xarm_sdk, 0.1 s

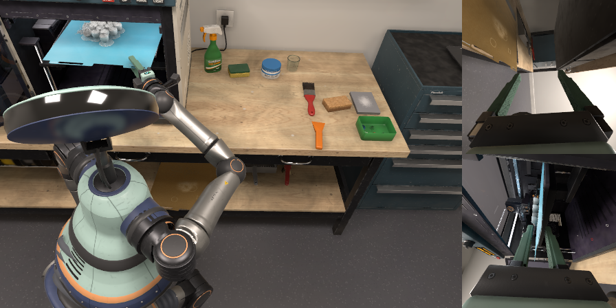R 353 337 814, 22 97 0, 0 0 -100, 25. L 251 278 168, 95 -31 -5, 4 -2 100, 80. Camera -155 -569 1488, 50 44 -74, 70 -71 5
right.set_servo_cartesian([353.5, 336.6, 813.8, -90.3, 0.0, -13.0])
right.set_gripper_position(265)
left.set_servo_cartesian([251.4, 278.3, 167.5, 92.8, -0.5, 72.0])
left.set_gripper_position(850)

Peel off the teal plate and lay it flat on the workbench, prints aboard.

right.set_servo_cartesian([359.1, 355.5, 813.6, -90.3, -0.1, -12.5])
